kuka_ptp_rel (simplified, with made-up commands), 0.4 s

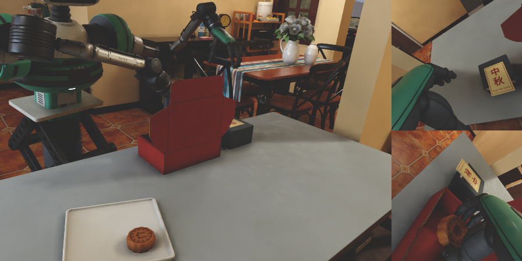R joints 111 12 -109 98 81 -38 16, 450 152 110, 17 -4 -98, 26 97 0, 51, tips 15 14 124, 21 81 126, 4 80 125, -12 76 122, -27 77 109. L joints 13 69 33 114 73 -97 11, 426 449 276, 0 0 -100, -100 0 0, 96, tips 15 12 123, 21 -106 124, 4 -106 125, -13 -107 122, -28 -104 102. Torso joints 240. Base. Camera 1079 -643 503, -53 76 -38, 80 59 6

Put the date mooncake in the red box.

R: PTP_REL {A1 -0.67, A2 -3.01, A3 0.70, A4 -3.31, A5 0.75, A6 -0.53, A7 -0.52}
R: GRIP(36.8)
L: PTP_REL {A1 0.04, A2 0.02, A3 0.09, A4 -0.06, A5 0.06, A6 -0.06, A7 -0.06}
